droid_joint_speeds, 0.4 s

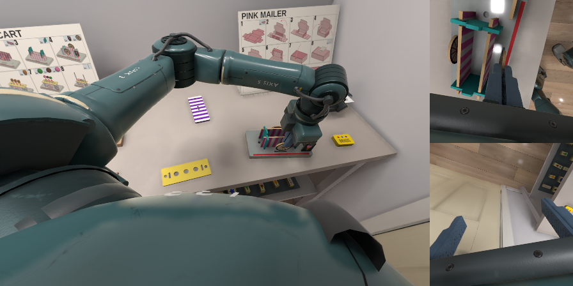R joints 151 70 -117 113 -60 111 -119, 331 -336 1143, 0 0 -100, 30 95 0, 110. L joints 83 14 -90 89 -103 90 17, 469 13 874, 10 6 -99, -84 -53 -12, 2. Torso joints 357. Base. Head 31 53. Camera 93 38 1277, 52 31 -80, 51 -86 0

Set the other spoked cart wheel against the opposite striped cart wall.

[0.00, 0.00, 0.00, 0.00, 0.00, 0.00, 0.00, 0.00, -0.03, -0.01, -0.03, -0.02, -0.03, -0.02, 0.00, 1.00, 0.000, 0.000, 0.000, 0.000, 0.00, 0.00]
